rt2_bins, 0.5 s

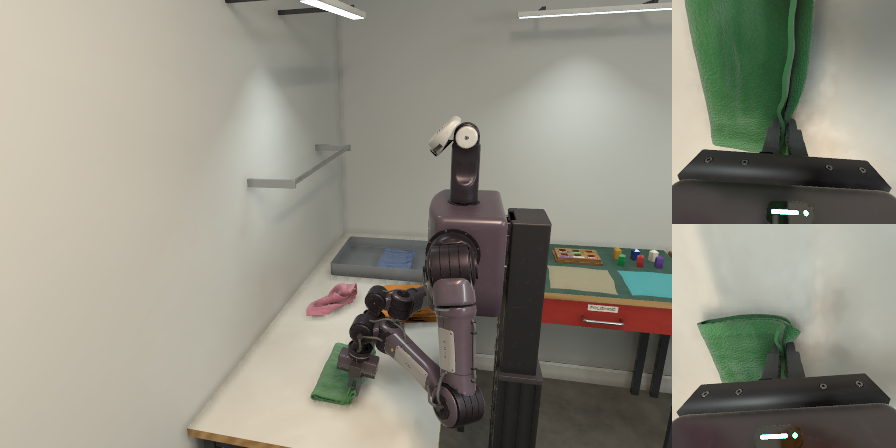R 330 -93 820, 16 1 -99, -99 2 -16, 8. L 333 90 820, 16 -1 -99, -99 2 -16, 10. Base. Camera 52 1254 1713, 25 -92 -31, -97 -25 -4

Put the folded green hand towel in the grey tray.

0 130 128 128 129 128 128 244 131 128 129 128 128 128 245 128 128 128
